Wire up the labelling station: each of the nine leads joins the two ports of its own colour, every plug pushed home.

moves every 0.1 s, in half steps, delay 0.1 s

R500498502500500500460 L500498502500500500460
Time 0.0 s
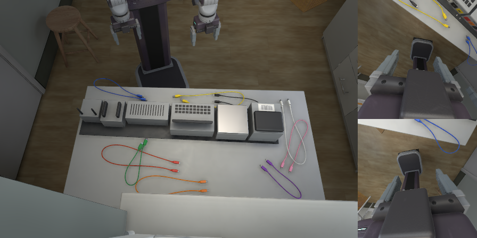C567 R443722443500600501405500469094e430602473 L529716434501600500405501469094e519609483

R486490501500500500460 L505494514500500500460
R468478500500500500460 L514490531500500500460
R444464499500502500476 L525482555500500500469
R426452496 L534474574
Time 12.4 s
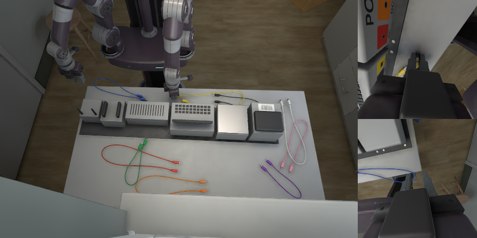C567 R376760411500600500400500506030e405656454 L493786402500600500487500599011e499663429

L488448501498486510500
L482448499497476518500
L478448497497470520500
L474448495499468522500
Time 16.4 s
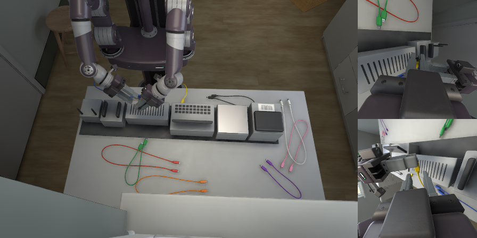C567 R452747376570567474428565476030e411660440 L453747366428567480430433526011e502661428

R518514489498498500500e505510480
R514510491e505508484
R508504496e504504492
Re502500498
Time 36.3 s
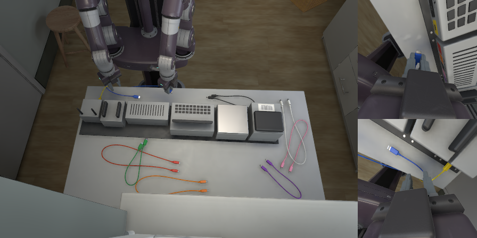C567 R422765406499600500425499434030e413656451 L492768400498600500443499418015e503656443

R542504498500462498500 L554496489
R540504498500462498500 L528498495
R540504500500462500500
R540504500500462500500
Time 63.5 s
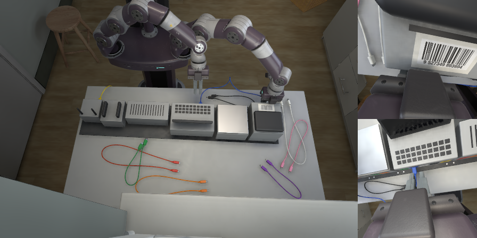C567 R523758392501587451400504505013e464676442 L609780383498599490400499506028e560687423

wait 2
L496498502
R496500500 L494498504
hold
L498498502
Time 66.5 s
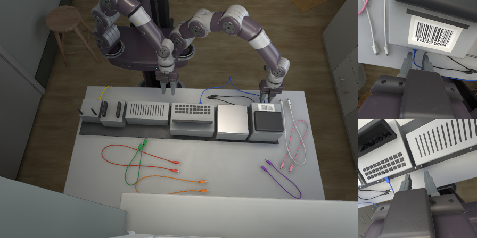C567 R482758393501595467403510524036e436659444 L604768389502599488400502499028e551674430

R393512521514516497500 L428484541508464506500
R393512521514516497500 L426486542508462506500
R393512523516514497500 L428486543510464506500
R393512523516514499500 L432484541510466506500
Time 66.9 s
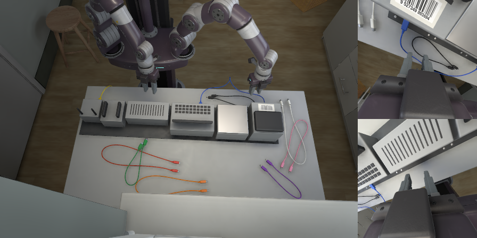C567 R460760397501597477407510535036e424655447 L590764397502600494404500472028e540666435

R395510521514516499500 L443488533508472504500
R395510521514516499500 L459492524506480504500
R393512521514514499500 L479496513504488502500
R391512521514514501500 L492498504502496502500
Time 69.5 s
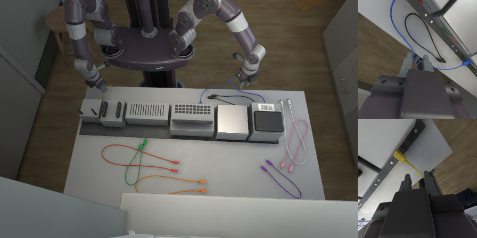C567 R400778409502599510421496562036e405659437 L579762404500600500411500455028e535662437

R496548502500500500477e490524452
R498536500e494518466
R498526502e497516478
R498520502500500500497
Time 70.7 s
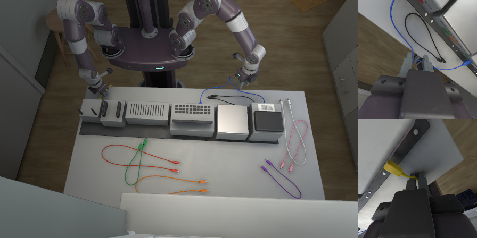C567 R399788409502600509421496561011e403665427 L579762404500600500411500455028e534662437

hold
R512506501500504500500
R524504499500508502500
R540502498498512502500
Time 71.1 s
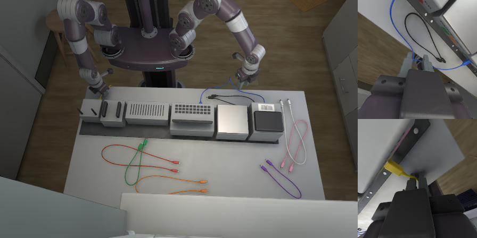C567 R401788409501600509423495564011e405665427 L579762404500600500411500455028e534662437

R552504500498514502500
R556504499498516500500
R558504499496514500500
R558502501498510500500
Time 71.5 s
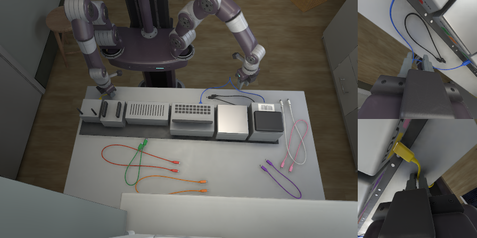C567 R412788408499600505431495572011e412665428 L579762404500600500411500455028e534662437

R558502503500506500500
R558502499
R556502499500500498500
R556502499
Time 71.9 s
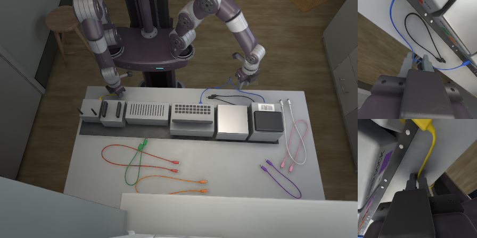C567 R423788407497600505434495575012e419665428 L579762404500600500411500455028e534662437

R556502499
R552502500502500498500
R544502500
R528502501
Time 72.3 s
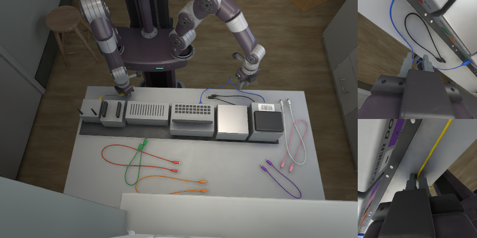C567 R433788407497600505434494575012e425666428 L579762404500600500411500455028e534662437

hold
R504502502500498498500
hold
hold
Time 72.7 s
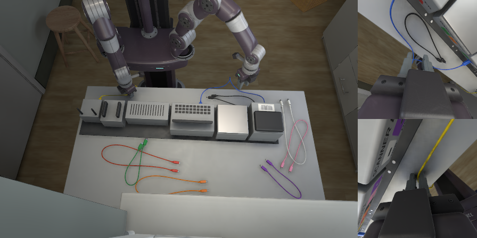C567 R434788407497600504434495575012e426666428 L579762404500600500411500455028e534662437

hold
hold
hold
hold
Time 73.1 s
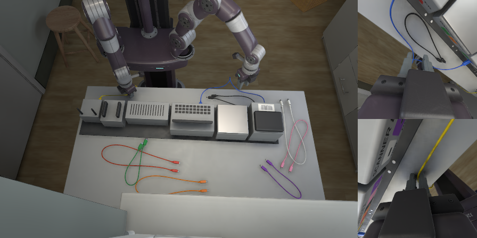C567 R434788407497600504434495575012e426666428 L579762404500600500411500455028e534662437

hold
hold
hold
hold
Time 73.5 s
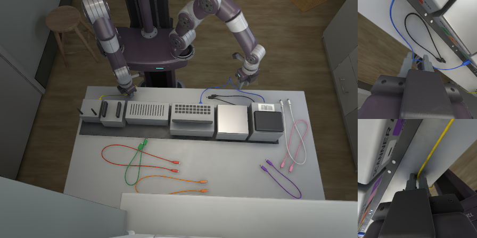C567 R434788407497600504434495575012e426666428 L579762404500600500411500455028e534662437

hold
hold
hold
hold
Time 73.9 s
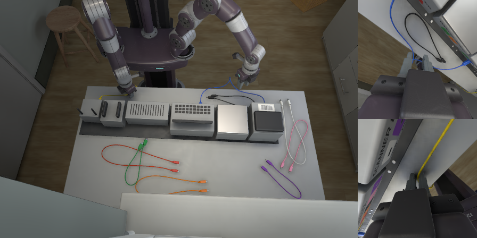C567 R434788407497600504434495575012e426666428 L579762404500600500411500455028e534662437

hold
hold
hold
R506502502
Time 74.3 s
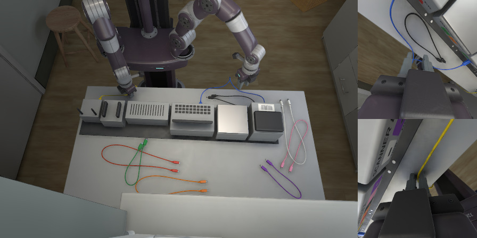C567 R434788407497600504434495575012e426666428 L579762404500600500411500455028e534662437

R524502501500500498500
R544502500
R560502499498500496500
R570502499496498496500
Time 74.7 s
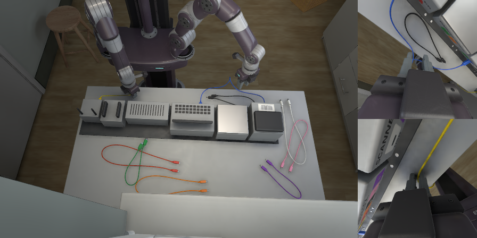C567 R440788407497600504434495575012e428666429 L579762404500600500411500455028e534662437

R574502496496498496500
R574502498
R572502499498500496500
R572502499
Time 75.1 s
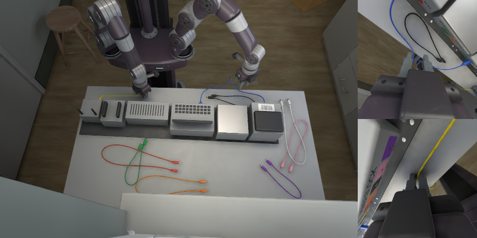C567 R456788406498600500434499575012e438668430 L579762404500600500411500455028e534662437

R572502499498502496500
R572502499500504498500
R572502497500504498500
R572504497500504496500
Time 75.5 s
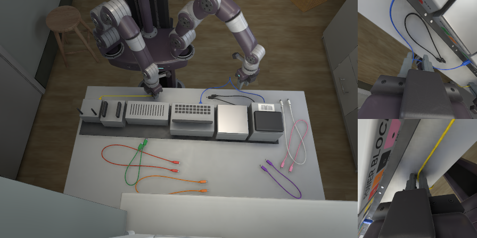C567 R469788405498600500435499576012e443670430 L579762404500600500411500455028e534662437

R500500502500500500500
hold
hold
hold
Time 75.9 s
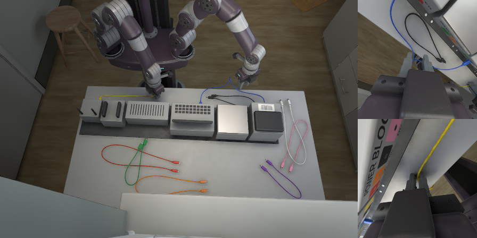C567 R469788405498600500435499576012e444671430 L579762404500600500411500455028e534662437

hold
hold
hold
hold
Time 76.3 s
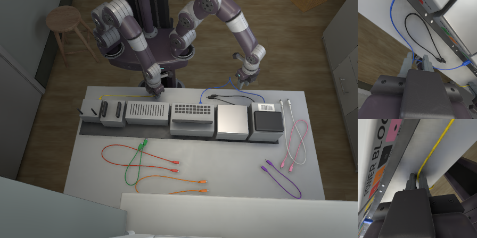C567 R469788405498600500435499576012e444671430 L579762404500600500411500455028e534662437

hold
hold
hold
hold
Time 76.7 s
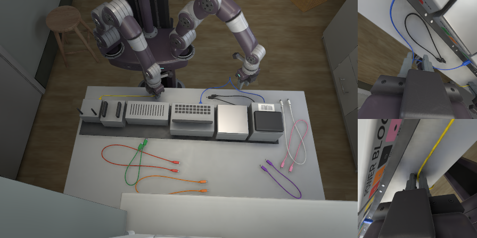C567 R469788405498600500435499576012e444671430 L579762404500600500411500455028e534662437

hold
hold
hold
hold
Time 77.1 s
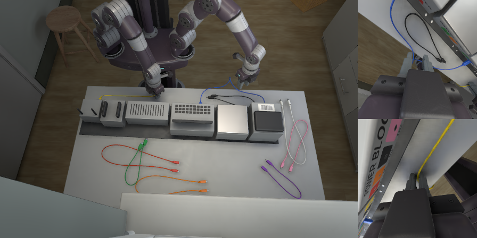C567 R469788405498600500435499576012e444671430 L579762404500600500411500455028e534662437

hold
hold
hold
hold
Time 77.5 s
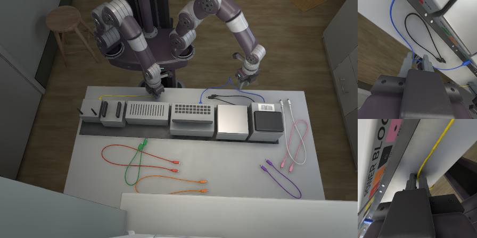C567 R469788405498600500435499576012e444671430 L579762404500600500411500455028e534662437

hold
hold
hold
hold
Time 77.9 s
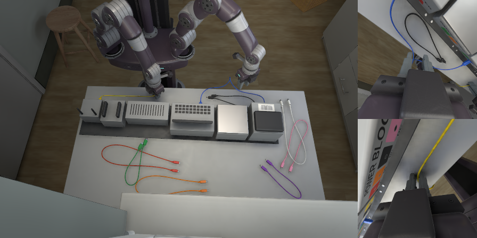C567 R469788405498600500435499576012e444671430 L579762404500600500411500455028e534662437

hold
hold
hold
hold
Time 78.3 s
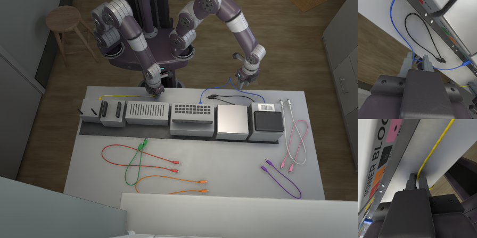C567 R469788405498600500435499576012e444671430 L579762404500600500411500455028e534662437

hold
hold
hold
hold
R518496501500500498500
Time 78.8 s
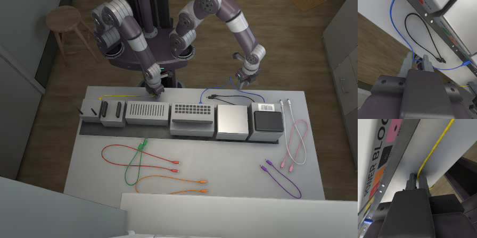C567 R469788405498600500435499576012e444671430 L579762404500600500411500455028e534662437

R538494500500500496500
R552494498500502496500
R560496497500504496500
R562498497500504498500
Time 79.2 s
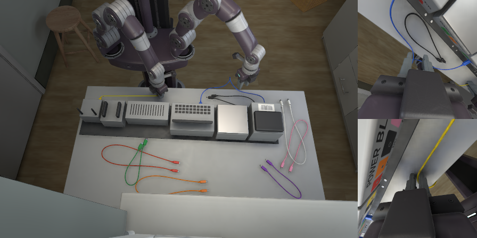C567 R476788405499600500436499577012e447672430 L579762404500600500411500455028e534662437

R562498497500504498500
R562498497500504498500
R562498497500504498500
R564498497500504498500
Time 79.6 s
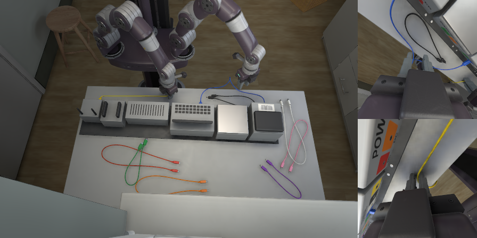C567 R490788404499600500438499579012e455677430 L579762404500600500411500455028e534662437

R564498497500506496500
R562498497
R558498497498504498500
R552498500498504498500
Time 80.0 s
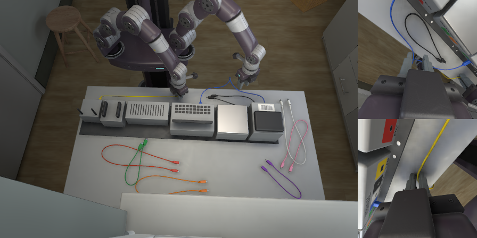C567 R503787403500600500441500581012e462682430 L579762404500600500411500455028e534662437

R544498500500504498500
R528496499
R516496499500500496487
hold
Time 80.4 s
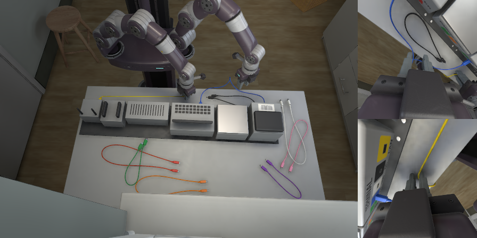C567 R509788403499600501443499582013e465685430 L579762404500600500411500455028e534662437

hold
hold
hold
hold
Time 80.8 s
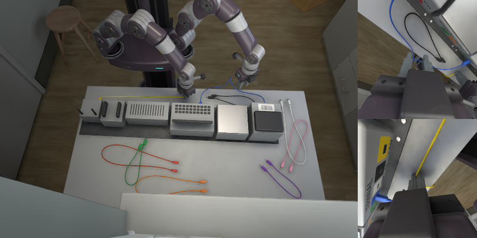C567 R509788403499600501443498582003e465685430 L579762404500600500411500455028e534662437

R508476500496500494500
R504452502496498490500
R500432504495498488500
R494420504493500488500
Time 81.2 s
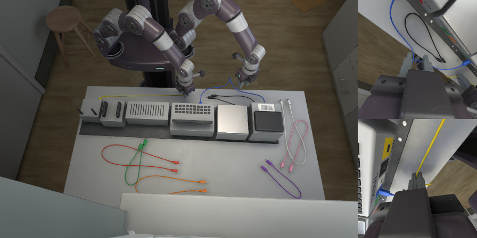C567 R508780404503600498443503582003e460679433 L579762404500600500411500455028e534662437

R486418505493500488500
R478418505493500488500
R470420505491500488500
R462422504491502488500
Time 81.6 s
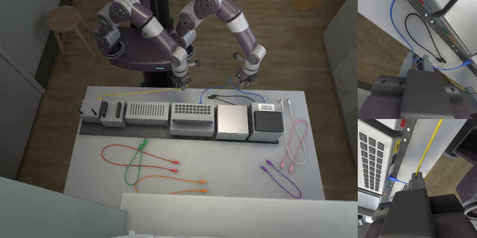C567 R504763404511599493444512582003e448667439 L580762404500600500411500455028e534662437

R456426502491504488500
R454426500491504488500
R454428500489502488500
R452430502489502488500
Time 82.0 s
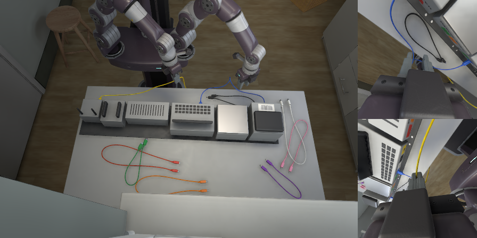C567 R496747404521597485447524582003e433659447 L579762404500600500411500455028e534662437

R452430502491504488500
R454432500491506488500
R456442498493510488500
R462452498498516490500
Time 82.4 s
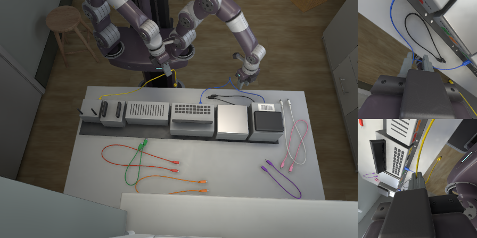C567 R488735404528594479453533582003e422655454 L579762404500600500411500455028e534662437

R466460498500522490500
R466464498500524490500
R466466498500526490500
R464468498502526490500
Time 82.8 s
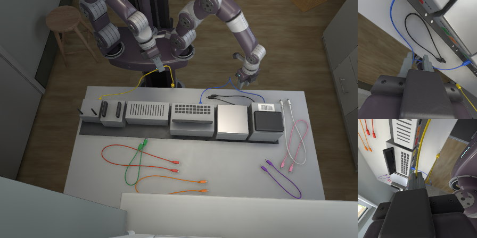C567 R480725403532591473472537589003e411654462 L579762404500600500411500455028e534662437

R462476498502524490500
R460486498504524492500
R460500500506522498500
R460514500510522502500
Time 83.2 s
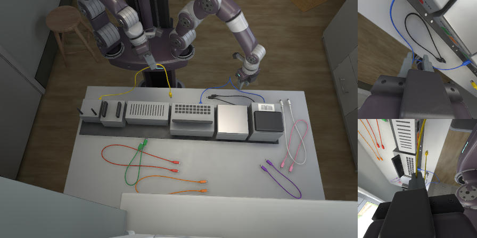C567 R472723403532590470490535593003e405654468 L579762404500600500411500455028e534662437

R464524502510520502500
R466528502510520502500
R466528504510520504500e502496500
R464530504510518504500e504492500 Le502498498
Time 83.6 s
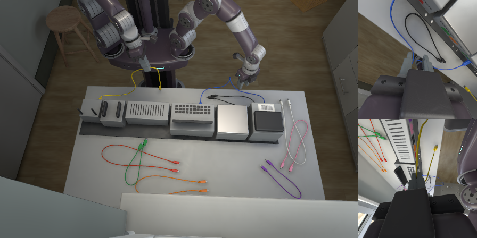C567 R465728403526592472504528596003e405654468 L579762404500600500411500455028e534662437

R458536504510512508500
R450540506511504512500
R446542509513500513500
R442542509515500515500
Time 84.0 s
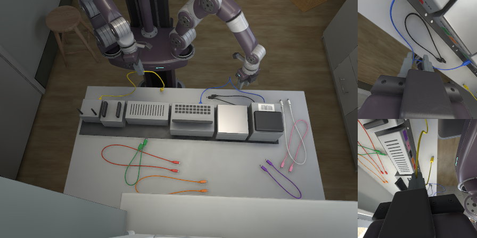C567 R455737405519596479507520598003e407653468 L579762404500600500411500455028e535662437

R440542507515500515500
R440544507515500515500
R442544509515500515500
R444544507513500515500
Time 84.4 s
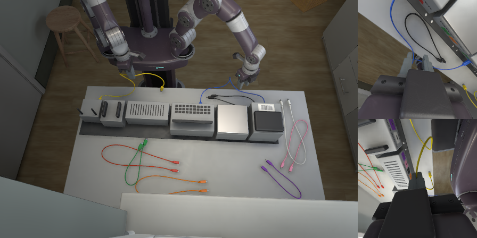C567 R445745406510599489506510599003e409653465 L579762404500600500411500455028e535662437

R446548505509500512500
R450550504506500508500
R454550504504500506500
R456552504
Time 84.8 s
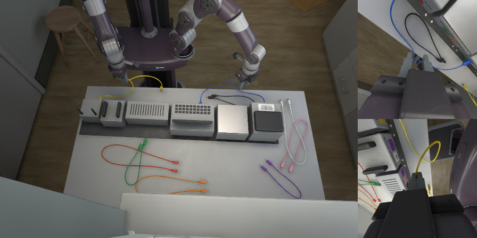C567 R433757407502600497505503600003e412654458 L579762404500600500411500455028e535662437

R458554502500500502500
R458554504502500502500
R458554502502500502500
R458552502502500502500
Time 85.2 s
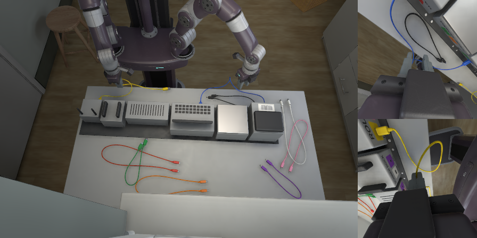C567 R424769408501600499505501600003e414656449 L579762404500600500411500455028e535662437

R464546502
R472536501500500502500
R482520503
hold
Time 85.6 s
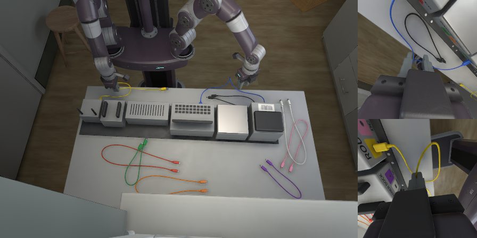C567 R418777408501600500505500600003e413658442 L579762404500600500411500455028e535662437

R498500500
hold
R498500500500502500500 L494498502
R496498500500512500500 L478500503500494500500
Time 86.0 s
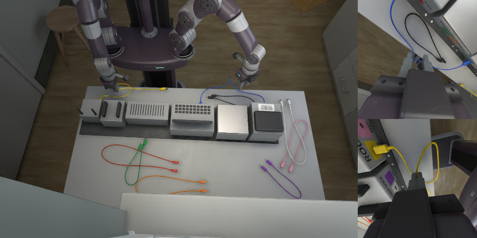C567 R418777408500600500506500600003e413658442 L579762404500600500411500455028e534662437

R494498500500524500500 L456500504500486500500
R492500500500532500500 L430500507500478500500
R490500500500534500500 L410502510500472500500
R490498498500536500500 L398504511500468500500
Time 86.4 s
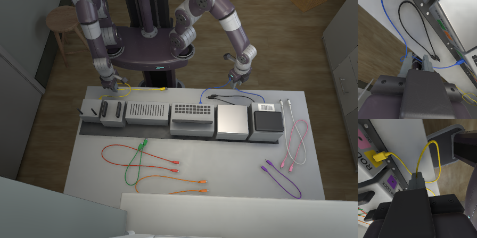C567 R417777408500600500527500596003e413658441 L565763405501600500419500442028e526659440

R492498498498536500500 L396504511500466500500
R492500500498534500500 L394504513500466502500
R492500500500534498500 L394504513500466502500
R492498500500534498500 L394504511500466502500
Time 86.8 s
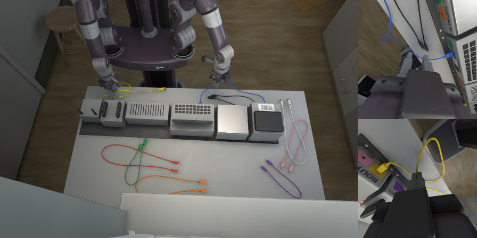C567 R415777408500600500552500586003e412658442 L543764407502600500436501423028e514655446

R492498498500534500500 L396504511500468502500
R492500498500534500500 L396504511500466504500
R492500500500534500500 L396504511500466504500
R494498500500532500500 L396504511500466504500
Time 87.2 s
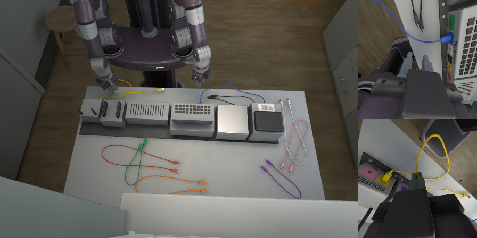C567 R413777408500600500572500570003e412658441 L521765410502600500457501410028e507654453

R496498500500526500500 L394504511500466502500
R496500500500514500500 L394504511500466502500
R498500500 L396504511500468504500
R500500500500502500500 L400504509500468504500e494508498
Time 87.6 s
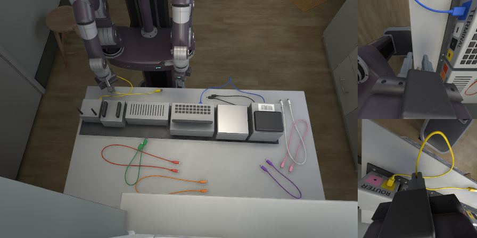C567 R413777408500600500580500560003e411658441 L499766412502600500480501402028e505654455

L408504508500470504500e490508490
R500498500 L426502508500476504500
L448500504500484504500
L472500501
